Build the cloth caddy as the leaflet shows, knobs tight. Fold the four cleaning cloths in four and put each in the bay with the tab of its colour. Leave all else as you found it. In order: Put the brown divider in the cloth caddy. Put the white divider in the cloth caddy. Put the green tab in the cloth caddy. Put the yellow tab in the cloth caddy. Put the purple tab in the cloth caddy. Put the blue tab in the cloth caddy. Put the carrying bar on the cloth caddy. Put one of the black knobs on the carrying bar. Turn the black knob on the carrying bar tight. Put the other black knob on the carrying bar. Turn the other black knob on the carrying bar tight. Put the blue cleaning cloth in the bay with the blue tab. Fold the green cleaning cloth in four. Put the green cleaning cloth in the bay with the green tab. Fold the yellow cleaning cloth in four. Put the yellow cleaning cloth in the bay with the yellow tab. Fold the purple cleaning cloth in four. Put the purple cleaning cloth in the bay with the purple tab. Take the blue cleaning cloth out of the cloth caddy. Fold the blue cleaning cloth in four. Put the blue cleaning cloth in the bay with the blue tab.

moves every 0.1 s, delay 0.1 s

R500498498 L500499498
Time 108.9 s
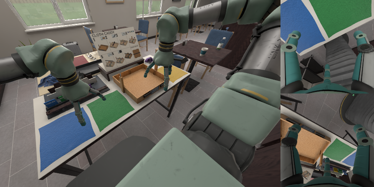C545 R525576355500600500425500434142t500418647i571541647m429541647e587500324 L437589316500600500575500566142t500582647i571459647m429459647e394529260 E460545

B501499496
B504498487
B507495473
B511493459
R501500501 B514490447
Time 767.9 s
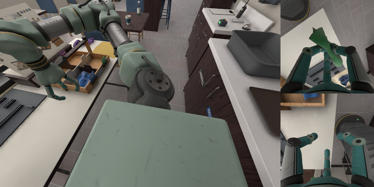C555 R414592314500600500575500433059t500462647i533519647m468518647e466532361 L376578223495597476480476405001t500512644i505497642m494496642e402518170 E421555

hold
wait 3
B500499500
B500495500
B500489500
B500483500
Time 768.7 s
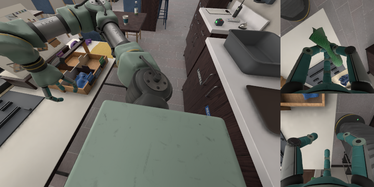C555 R412592313500600500576500435059t500462647i533519647m468518647e464532361 L376578220495597476482476405001t500512644i505497642m494496642e403518168 E420555

B500477500
B500471499
B500465499
B500460499
B500456500
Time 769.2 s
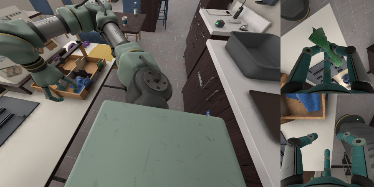C555 R410596320500600500575500434059t500462647i533519647m468518647e462536370 L373582228495597476481476405001t500512644i505497642m494496642e400522178 E420555

B500451500
B500447500
B500443499
B500439499
B500435499
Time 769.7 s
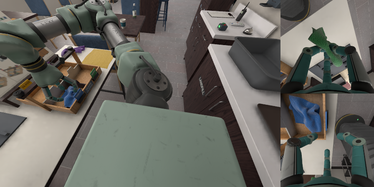C555 R410591323500600500576500435059t500462647i533519647m468518647e463531375 L374577231495597476482476405001t500512644i505497642m494496642e401517182 E420555

B500433499
B500431499
B500430499
B500428499
B500428499
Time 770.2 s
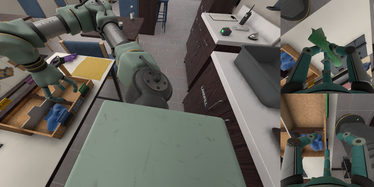C555 R412594324500600500576500435059t500462647i533519647m468518647e464533376 L376579231495597476482476405001t500512644i505497642m494496642e403520183 E420555

B500427499
B500427499
B500428499
B500430499
B500432499
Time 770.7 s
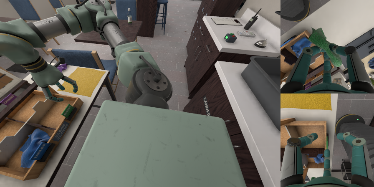C555 R413591322500600500575500434059t500462647i533519647m468518647e465531370 L375577231495597476481476405001t500512644i505497642m494496642e402517178 E420555

B500434499
B500436500
B500439500
B500443499
B500448499
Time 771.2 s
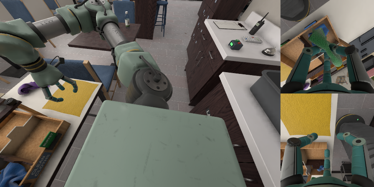C555 R407594321500600500576500435059t500462647i533519647m468518647e459534369 L371580229495597476482476405001t500512644i505497642m494496642e398520176 E420555

B500452499
R501498497 B500457500
B500462500
B500467500
B500472499
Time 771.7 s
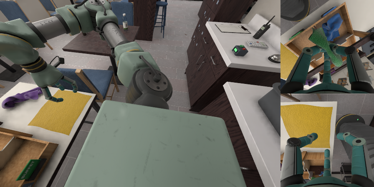C555 R411593320500600500576500435059t500462647i533519647m468518647e463533369 L375579227495597476482476405001t500512644i505497642m494496642e402519176 E420555

B500478499
B500485500
B500491500
hold
hold
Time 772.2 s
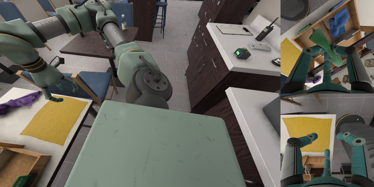C556 R410595315500600500577500436059t500462647i533519647m468518647e461535363 L375581222496597476483476404001t500512644i505497642m494496642e402521170 E420555

hold
hold
hold
hold
hold
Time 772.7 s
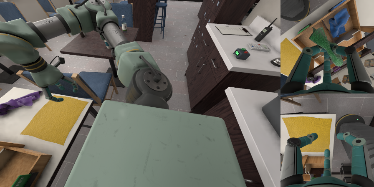C555 R407590314500600500576500435059t500462647i533519647m468518647e458529362 L370575221495597476482476405001t500512644i505497642m494496642e397515169 E420555

hold
hold
hold
hold
hold
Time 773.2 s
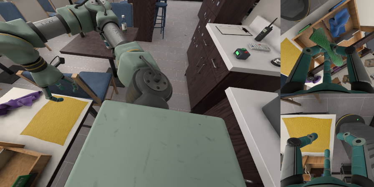C555 R407590313500600500576500435059t500462647i533519647m468518647e458529361 L370575221495597476482476405001t500512644i505497642m494496642e397515169 E420555

E508499
E528498
E559495
E592492
E623489
E646487
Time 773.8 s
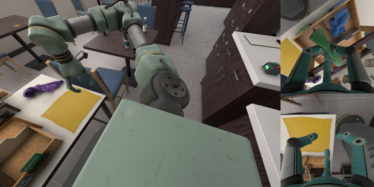C554 R425594330500600500562500422059t500462647i533519647m468518647e485534368 L372580247491597478464476410001t500512644i505497642m494496642e389520190 E438553

E660486
E664486
E658486
E641488
E615490
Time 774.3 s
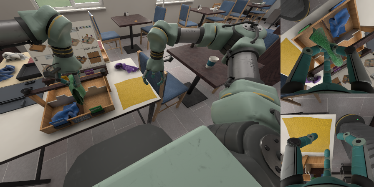C551 R518595351500600500490500400059t500462647i533519647m468518647e587535337 L421581328478597490412476460001t500512644i505497642m494496642e394521276 E484549

E581493
hold
hold
hold
hold
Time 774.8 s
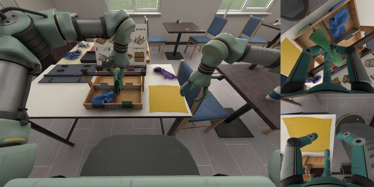C548 R566590333500600500449500414059t500462647i533519647m468518647e622530290 L469576353476597500403476501001t500512644i505497642m494496642e421516317 E500548

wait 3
L498501499
L497504500
L496509502
L495512503500500501500
L494515504500499501500
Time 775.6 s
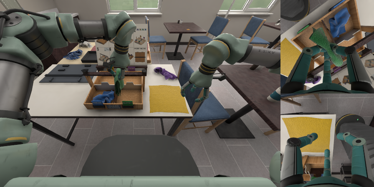C548 R566590332500600500448500415059t500462647i533519647m468518647e622530289 L469578354476597501403476502001t500512644i505497642m494496642e422517318 E500548

L493517504500499502500
L493519504
L492519505
L492519505500499501500
L492519505500499501500
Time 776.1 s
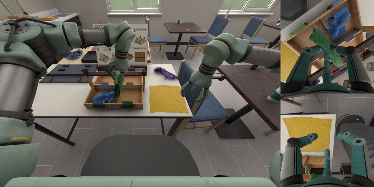C548 R567590332500600500448500415059t500462647i533519647m468518647e622530289 L467584356474597500403474501001t500512644i505497642m494496642e422521319 E500548

L494518503
L496517502500500502500
L497516501
L499515500
L499514500501500502500
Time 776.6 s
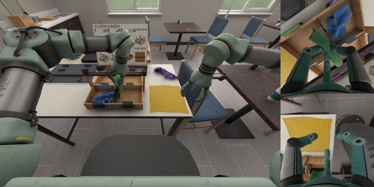C548 R567590332500600500448500415059t500462647i533519647m468518647e622530289 L465592357472596500404472501001t500512644i505497642m494496642e422526321 E500548

L500514499
L500513499
L501513499500500501500
L502512499500500501500
L504511499500500502500
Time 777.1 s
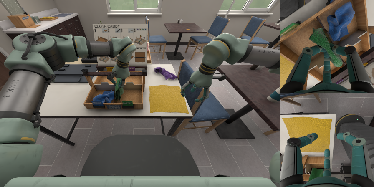C548 R567590332500600500448500415059t500462647i533519647m468518647e622530289 L466597358470595500405470501001t500512644i505497642m494496642e423529322 E500548

L505510499500500502500
L507508499500500502500
L508507499500500502500
L510506499
L510506499500500502500
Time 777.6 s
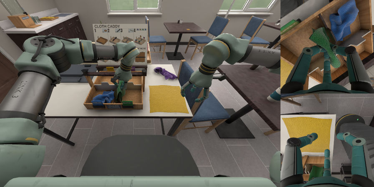C548 R567590332500600500448500415059t500462647i533519647m468518647e622530289 L468601358468595500405468501001t500512644i505497642m494496642e426531323 E500548

L510506499
L510506498
L509506498
L509507499
L509507499
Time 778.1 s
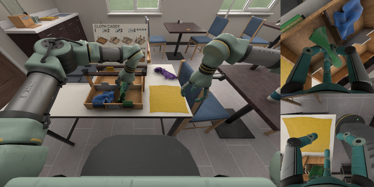C548 R566590332500600500448500415059t500462647i533519647m468518647e622530289 L472604358466594500406466501001t500512644i505497642m494496642e432533324 E500548

L509507499
L508507499
L508508499
L508508499
L509508499
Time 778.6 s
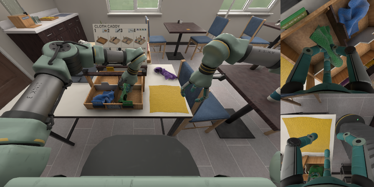C548 R566590332500600500448500415059t500462647i533519647m468518647e622530289 L476607358466594500406466501001t500512644i505497642m494496642e435536325 E500548

L508507499
L508508499
L508508498
L507509498
L507509498
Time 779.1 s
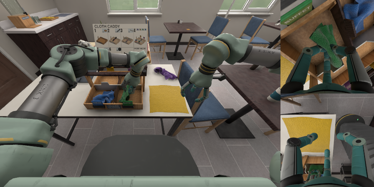C548 R566590332500600500448500415059t500462647i533519647m468518647e622530289 L479611358466594500406466501001t500512644i505497642m494496642e438538325 E500548

L506509499
L506510499
L505510499
L505510499
L505510499
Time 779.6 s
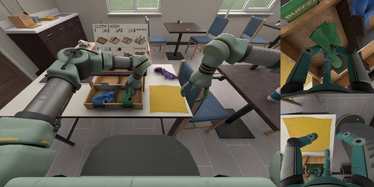C548 R566590332500600500448500415059t500462647i533519647m468518647e622530289 L482615358466594500406466501001t500512644i505497642m494496642e441541326 E500548

L505509499
L505509499
L504508498
L504507498
L502505498
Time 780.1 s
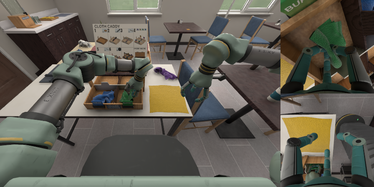C548 R566590332500600500448500415059t500462647i533519647m468518647e622530289 L484618358466594500406466501001t500512644i505497642m494496642e443544326 E500548

L501503499
hold
hold
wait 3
L500499499500500499500
L500500498500500498500i484510488
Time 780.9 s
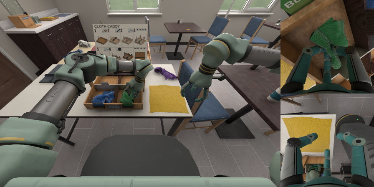C548 R566590332500600500448500415059t500462647i533519647m468518647e622530289 L485620358466594500406466501001t500512644i505497642m494496642e444545326 E500548

L500500498500500497500t500489495i489507493m511507493
L500500498500500496500t500500499i503499501m498500501
L501500499500500496500t500509502i513493504m488494504
L501500498500500495500t500508502i513493504m488494504
L502500498500500495500t500514502i518490503m483490503
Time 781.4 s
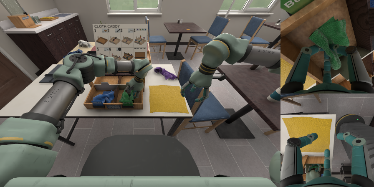C548 R566590332500600500448500415059t500462647i533519647m468518647e622530289 L485620358470596500404470501018t500519646i514492645m486492645e442546326 E500548

L501499498501500494500t500505501i507496502m493496502
L502499498501500493500t500509500i509495500m491495500
L502498498501500493500t500503500i503498500m496498500
L502498498500500493500t500508500i507496500m492496500
L502498498500500493500t500503500i503498500m496498500
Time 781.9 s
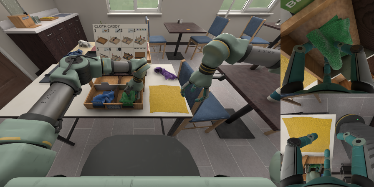C548 R566590332500600500448500415059t500462647i533519647m468518647e622530289 L486620357478597501403478501041t500529647i525486646m475486646e438547326 E500548

L502499498500500493500t500507500i507496500m494496500
L502499498500500494500t500503500i503498500m497498500
L502499498500500495500t500506500i506497500m495497500
L501498499500500496500i503498500
L501498499500500496500t500504500i504498500m496498500
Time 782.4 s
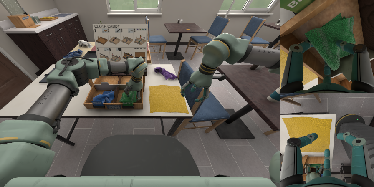C548 R566590332500600500448500415059t500462647i533519647m468518647e622530289 L488620357486599500401486501059t500538647i533481647m467481647e434549326 E500548

L501498498500500496500t500503500
Li502499500m498499500
L500499498500500498500
hold
hold
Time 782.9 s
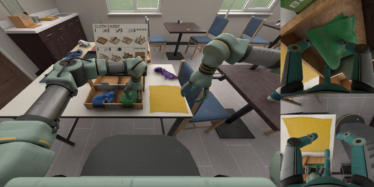C548 R566590332500600500448500415059t500462647i533519647m468518647e622530289 L489620357489599500401489501065t500541647i535480647m465480647e432550325 E500548

L499497499500500499500
L499495499
L500492499500500498500
L500490498
L500488498500500498500
L500487498500500498500
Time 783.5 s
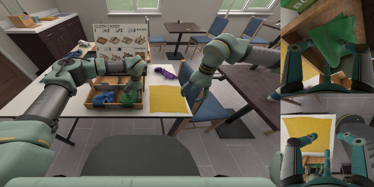C548 R566590332500600500448500415059t500462647i533519647m468518647e622530289 L489618357491600500400491501065t500541647i535480647m465480647e431549325 E500548

L501486498500500497500
L501485498500500497500
L501485498500500497500
L500484498500500497500
L500484497
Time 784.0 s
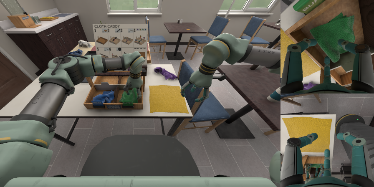C548 R566590332500600500448500415059t500462647i533519647m468518647e622530289 L490613356494600500400494501065t500541647i535480647m465480647e430547325 E500548

L500483497500500498500
L500482496
L501480495
L501479493
L501479493
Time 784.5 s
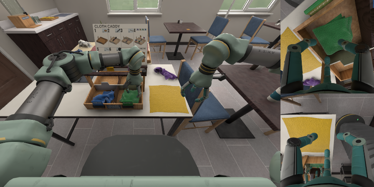C548 R566590332500600500448500415059t500462647i533519647m468518647e622530289 L490607356496600500400496501065t500541647i535480647m465480647e429544325 E500548

L501478492
L501478492
L502479491500501499500
L504479490500503499500
L506480488500506499500
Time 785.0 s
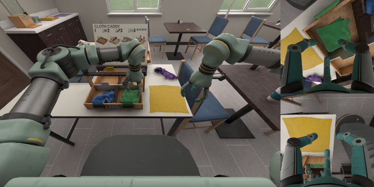C548 R566590332500600500448500415059t500462647i533519647m468518647e622530289 L491599353497600500400497502065t500541647i535480647m465480647e428538324 E500548

L509481486500510499500
L511481484500513498500
L512482483500514498500
L512483484500514498500
L511485485500512498500
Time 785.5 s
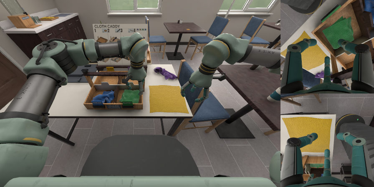C548 R566590332500600500448500415059t500462647i533519647m468518647e622530289 L495593348498600500401498515065t500541647i535480647m465480647e429535324 E500548

L509487487500510499500
L507490489500508499500
L504493492
hold
hold
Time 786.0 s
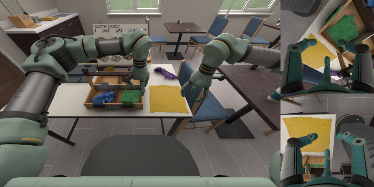C548 R566590332500600500448500415059t500462647i533519647m468518647e622530289 L498589344500600501404500526065t500541647i535480647m465480647e430532324 E500548

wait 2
R500500497501499500500t500498500i501501500m498501500 L502499497500502500500t500501500i501499500m499499500
R500502496502497499500t500496500i503501500m497502500 L505500495500505501500t500503500i503499500m497499500
R501505493504494498500t500496500i504502500m496503500 L510501492501510502500
R501507491505492498500m497502500 L513503489502515502500t500504500i503498500m497498500
R501509489507489497500t500494500i506503500m494503500 L516503487502519503500i503498500
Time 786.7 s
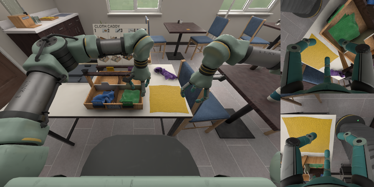C548 R567591331501600502451502413066t500459647i536520647m465520647e623530288 L500589343499600501405499532070t500543647i537479647m463479647e433531324 E500548

R501511487508487497500t500497500i503502500m497502500 L518504486502522503500t500504500i503498500m497498500
R501512487509485496500t500491500i507504500m492504500 L520504485503523504500i503498500m497498500
R502514487509484496500t500497500i503502500m497502500 L521505484503523504500t500503500i503498500m496498500
R501515488508485496500t500492500i507504500m493504500 L521505483503523504500t500503500i503498500
R501517490508487497500t500497500i503502500m497502500 L521505483503524504500t500504500i503498500m497498500
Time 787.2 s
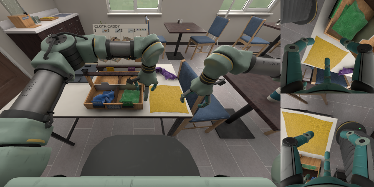C548 R568596328504599513467514406081t500451647i542524647m458524647e626533285 L507591338495600505418493557080t500548647i541476647m459476647e442529324 E500548

R500518492507490498500t500494500i505503500m495503500 L521505484503524504500t500504500i503498500m497498500
R499519494507491499500 L520506484503524503500t500503500i503498500m497498500
R499520496507492499500t500496500i504502500m496502500 L518509486503523503500t500503500i503498500m497498500
R499521497507492499500t500496500i504502500m496502500 L515513487504522503500t500503500i504498500m496498500
R499521497507492499500 L511518488506521503500t500503500
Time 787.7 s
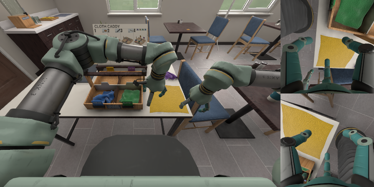C548 R567606328504597522480522405094t500445647i547527647m452527647e628540285 L514597334492599510437487576088t500552647i545474647m455474647e448532325 E500548

R499521497507492499500t500497500i503502500m497502500 L508521489507520503500t500503500i503498500m497498500
R499521497507492499500 L506524490508519502500i502499500
R499521497507492499500t500497500i503502500m498502500 L505525491508519502500t500503500i503499500m497498500
R499521497507492499500 L505526492508519502500i502499500m498499500
R499522497507493499500m498501500 L504526492508519503500t500503500i503498500m497499500
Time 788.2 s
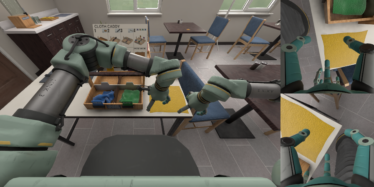C548 R567616328502595532492532406104t500440647i552530647m448530647e630547283 L518607331493597522462477589098t500557647i549472647m450471647e454535325 E500548

R499521498506493499500 L504527491508519503500m498499500
R499520498506494499500 L504527491508519502500t500503500i503498500m497498500
R500518498e502509498 L504527491508519502500m498499500
R499516498 L504526492508519502500t500502500m498499500
R499515499501499500500 L503525493507517502500
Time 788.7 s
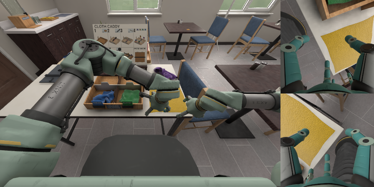C548 R567624327500592539500539408107t500439647i553531647m447531647e631551282 L520617329496594533486467593106t500561647i553469647m447470647e458539325 E500548

R499514499 L502523494505513502500
R499514499 L501522496503508501500
R499514499 L501520497
R499513499 L500519498501502500500
R499513499 L499518499
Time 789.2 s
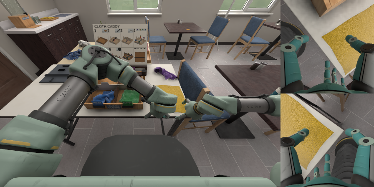C548 R568625325501592539499539408107t500439647i553531647m447531647e630550280 L522621326500592539500461592107t500562647i553469647m447469647e461539324 E500548

R499511499 L499517499
R499509499 L499516499
R499507499 L499514498
R499505499 L499512499
R499504499 L499509499
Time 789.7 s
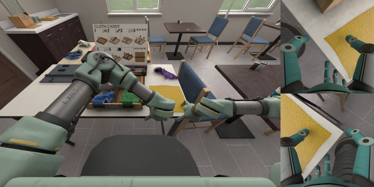C548 R568630325500592539499539408107t500439647i553531647m447531647e630553281 L522629326500592539501461592107t500562647i553469647m447469647e462545324 E500548

R499503499 L499506499
R499502499 L499504499
R499501499
Rt500499500 L499501499
hold
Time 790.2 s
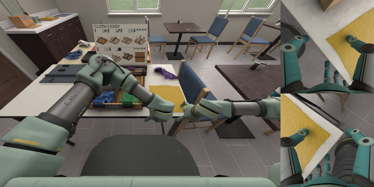C548 R568631325500592539499539408107t500438647i553531647m447531647e630553281 L522631325500592539501461592107t500562647i553469647m447469647e462546324 E500548

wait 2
R499499499t500503500i499499500m502499500 Lt500497500
R500498498t500507500i494497500m506497500 L500499498t500493500i494503500m506503500
R500498497t500504500i498499500m502499500 Lt500495500i498501500m503501500
Rt500504500i498499500m503499500 L500498497t500494500i495503500m505503500
R500498497t500511500i489493500m512493500 L500498497t500486500i486508499m514508499
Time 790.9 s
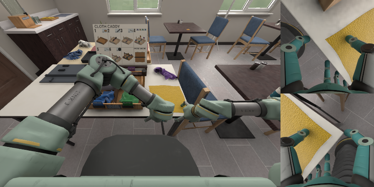C548 R567635327500592540500540408101t500440647i550529647m450529647e630557283 L521635327500592540500460592102t500560646i550471647m450471647e462550325 E500548

R500497497t500504500i497498500m503498500 L500498496t500496501i496502500m504503500
R500497497t500504500i497498499m502499499 L500498496t500501501i499501500
R501498497t500503500i499499499m501499499 Lt500494500i494504499m507504499
R501498497 L500498497t500485499i483510497m517510497
R500497497t500504500i496498500m504498500 L500497497t500497500i498501500m502501500
